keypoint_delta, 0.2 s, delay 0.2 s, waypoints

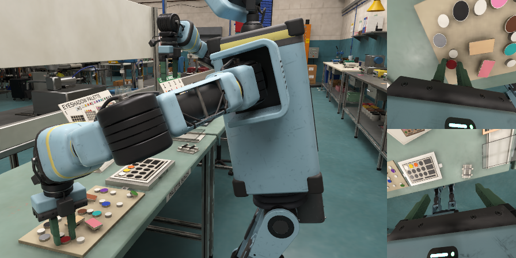R -98 111 1243, 0 100 0, 31 0 95, 110. L -315 442 633, 0 100 0, 74 0 68, 25. Base. Camera 467, 0 26 97, 100 0 0

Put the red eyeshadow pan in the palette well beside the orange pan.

R500500500500499499500500499 L500479504497500496503500503 B500500500
